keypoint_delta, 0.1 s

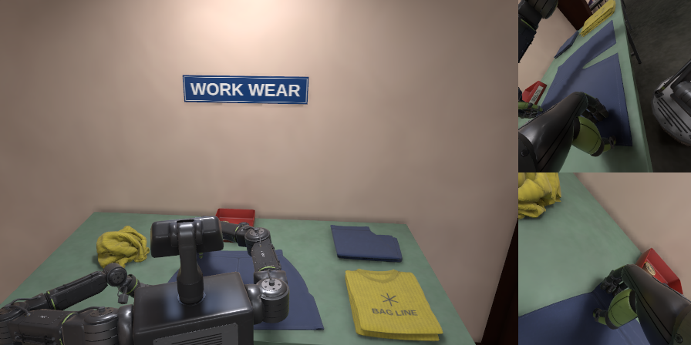R -263 974 1444, 0 100 0, -27 0 96, 38, tips 15 20 125, 21 73 125, 4 73 125, -12 73 122, -28 76 109. L -372 975 1048, -1 100 0, -93 -1 -36, 37, tips 15 -21 125, 21 -73 126, 4 -74 126, -13 -73 122, -28 -75 110. Base. Camera 994, 0 37 93, 100 0 0

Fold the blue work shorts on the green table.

R499504500502500496499500504t500500500m500500500r500500500l500500500 L500504500496499499505499502t500500500i500501500m500501500r500500500l500500500 B500500500
